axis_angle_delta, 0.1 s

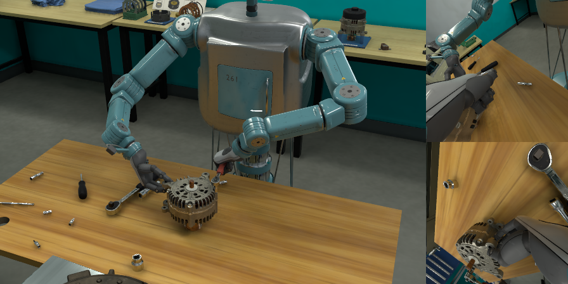R 563 -92 130, 13 99 1, 0 1 -100, 7, tips 18 38 123, 22 67 126, 4 53 121. L 433 55 98, -14 6 -99, -5 100 7, 0, tips 54 -100 78, 24 -43 57, 5 -40 54. Base. Camera 1671 512 958, -81 -33 -48, -38 93 -1

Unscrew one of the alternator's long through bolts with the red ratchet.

right position: -0.1 0.0 -0.4; rotation: -0.10 0.90 0.43 0.3; gripper: 0.0; thumb: 0.4 3.0 -1.6; index: -0.1 -1.9 -0.6; middle: 0.0 0.0 0.0
left position: 1.0 5.1 0.0; rotation: 0.00 0.06 -1.00 25.1; thumb: 0.0 0.0 0.0; index: 0.0 -0.4 -0.2; middle: 0.0 -0.6 -0.2
base: 0.0 0.0 0.0
